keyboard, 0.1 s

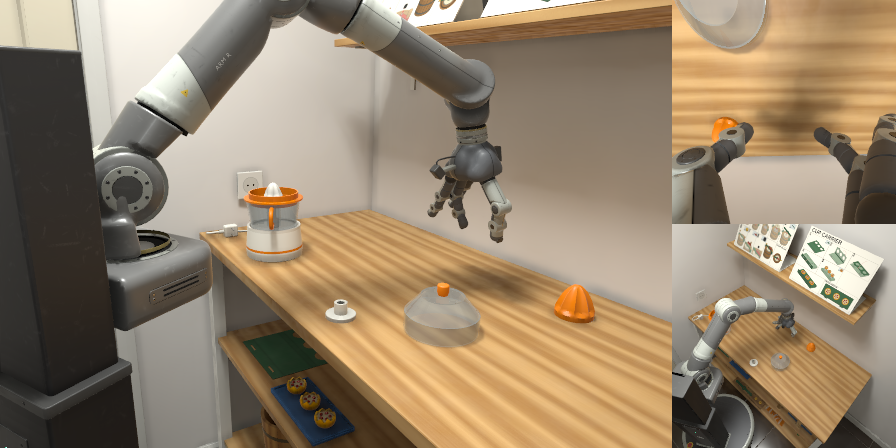R 297 277 1012, 17 98 7, -41 0 91, 81, tips 0 -53 176, 30 121 160, 0 51 178, -30 125 157. Camera 434, 0 26 96, 100 -1 0

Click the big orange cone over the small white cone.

> d20 f6 s12 e2
